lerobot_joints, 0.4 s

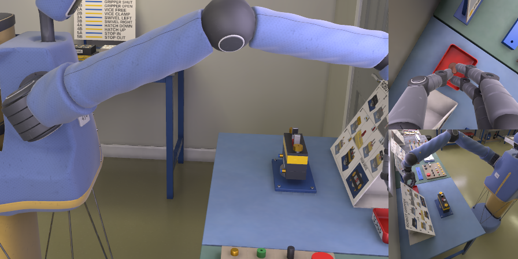R joints 121 17 -142 60 -72 33 -78, 1014 -351 109, 8 -19 -98, -91 -42 0, 0, tips 0 -11 176, 15 14 178, -15 4 176. Torso joints 506. Base. Camera 500 -1492 680, -1 94 -34, 100 1 1
{"j1.pos": 120.7, "j2.pos": 17.1, "j3.pos": -141.7, "j4.pos": 60.1, "j5.pos": -71.5, "j6.pos": 33.4, "j7.pos": -78.4, "grip.pos": 0, "thumb_x.pos": 0.0, "thumb_y.pos": -11.3, "thumb_z.pos": 176.0, "index_x.pos": 15.2, "index_y.pos": 13.8, "index_z.pos": 178.3, "middle_x.pos": -15.2, "middle_y.pos": 4.0, "middle_z.pos": 175.6, "t1.pos": 505.9, "forward.pos": 0.0, "left.pos": 0.0, "turn_left.pos": 0.0}

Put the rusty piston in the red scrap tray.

{"j1.pos": 120.4, "j2.pos": 17.3, "j3.pos": -141.5, "j4.pos": 60.5, "j5.pos": -71.2, "j6.pos": 32.8, "j7.pos": -77.8, "grip.pos": 0, "thumb_x.pos": 0.0, "thumb_y.pos": -4.0, "thumb_z.pos": 173.1, "index_x.pos": 15.2, "index_y.pos": 1.8, "index_z.pos": 173.3, "middle_x.pos": -15.2, "middle_y.pos": 4.1, "middle_z.pos": 175.6, "t1.pos": 505.9, "forward.pos": 0.1, "left.pos": 0.0, "turn_left.pos": 0.0}
